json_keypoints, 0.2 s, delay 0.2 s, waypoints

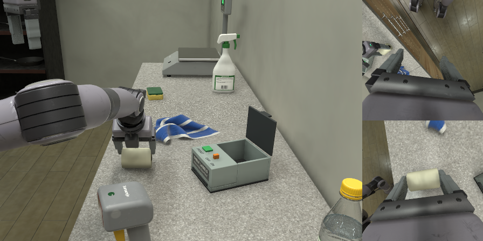R 493 -282 929, 39 38 -84, 71 -71 0, 79. L 341 -27 1205, 0 0 -100, 0 100 0, 94. Camera -29 -960 1361, 66 65 -38, 70 -71 1
{"right": {"points": [446.4, -327.6, 1029.7, 457.6, -246.8, 928.7, 527.8, -316.7, 929.2]}, "left": {"points": [340.5, -27.0, 1325.1, 340.5, 29.9, 1205.0, 340.6, -84.1, 1205.1]}}

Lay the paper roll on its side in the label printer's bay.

{"right": {"points": [448.0, -330.0, 1034.8, 461.4, -252.4, 933.8, 525.6, -314.9, 934.0]}}
